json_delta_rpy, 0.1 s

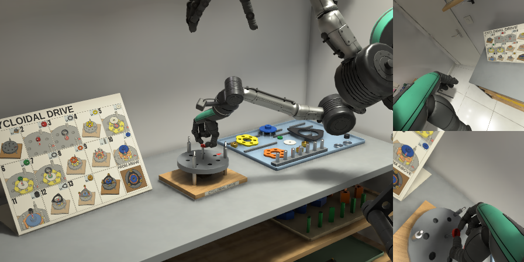R 554 -323 913, 1 -1 -100, 60 -80 1, 6, tips 17 31 106, 18 60 108, 6 44 67, -10 42 60, -22 41 55. L 540 188 1366, 0 1 -100, -100 0 0, 96, tips 15 12 123, 21 -106 124, 4 -106 125, -13 -107 122, -28 -104 102. Base. Camera 624 1385 1572, -3 -94 -34, -100 3 0

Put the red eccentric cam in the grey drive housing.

{"right": {"position": {"x": 0.1, "y": 0.1, "z": -0.7}, "grip": 0.04}}
